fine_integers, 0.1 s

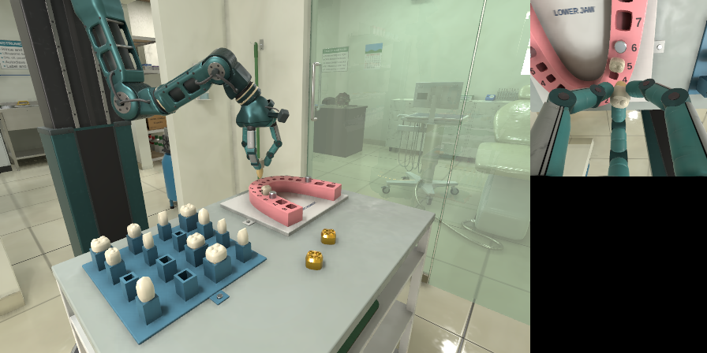R 446 171 130, 3 5 -100, -64 -77 -5, 18, tips 0 -16 152, 16 9 152, -15 8 152. Base. Camera 875 -359 321, -58 75 -32, 79 61 -2
44626,17104,12986,-29061,10473,-158,1761,0,-1577,15206,1617,933,15222,-1461,843,15224,0,0,0

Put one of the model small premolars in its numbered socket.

44075,18266,11663,-27721,13392,-111,281,0,-436,14628,43,28,14323,111,-62,14317,-5,0,0
